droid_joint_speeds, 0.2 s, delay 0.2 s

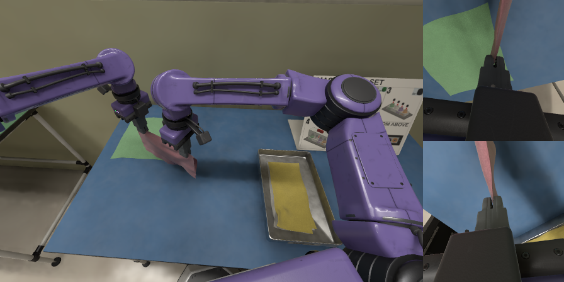R joints 107 21 86 99 -39 -110 68, 441 -3 188, 0 0 -100, 70 -71 0, 2. L joints 122 23 58 79 -28 -96 -62, 568 125 187, 0 0 -100, -71 71 0, 2. Torso joints 742. Base. Head -12 50. Camera 126 -16 603, 63 -13 -77, -21 -98 0

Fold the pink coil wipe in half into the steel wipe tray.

[0.00, 0.00, 0.00, 0.01, 0.00, 0.00, 0.00, 1.00, 0.00, 0.00, 0.00, 0.00, 0.00, 0.00, 0.00, 1.00, 0.000, 0.000, 0.000, -0.61, 0.00, 0.00]
